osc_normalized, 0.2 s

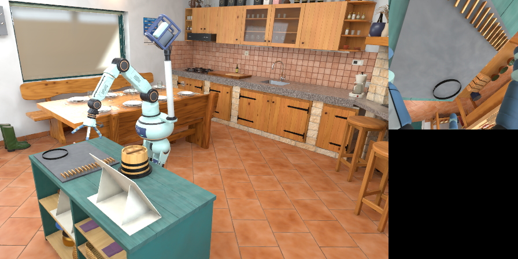R 573 38 162, 34 4 -94, 94 7 34, 142, tips 0 -109 127, 96 55 129, -96 55 128. Base. Camera 1343 1824 897, -68 -65 -34, -70 72 3

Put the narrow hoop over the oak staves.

[0.232, -0.234, -0.091, -0.001, -0.013, -0.089, -1.00, 0.000, 0.000, 0.000, 0.000, 0.000, 0.000, 0.000, 0.000, 0.000, 0.000, 0.000, 0.000]
